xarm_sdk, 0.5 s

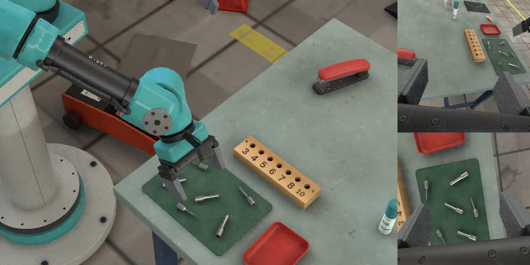R 768 -111 136, 49 -10 -87, -18 -98 1, 94. L 595 278 230, 84 -42 -33, -44 -90 3, 94. Camera 1200 -716 1190, -36 51 -78, 82 57 0
right.set_servo_cartesian([767.5, -111.1, 136.1, 179.4, -29.9, -10.1])
right.set_gripper_position(850)
left.set_servo_cartesian([594.6, 278.5, 229.6, 174.9, -70.5, -21.3])
left.set_gripper_position(850)

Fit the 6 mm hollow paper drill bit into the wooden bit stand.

right.set_servo_cartesian([791.1, -97.1, 97.5, 180.0, -24.3, -4.4])
left.set_servo_cartesian([594.5, 278.4, 229.6, 174.8, -70.5, -21.3])
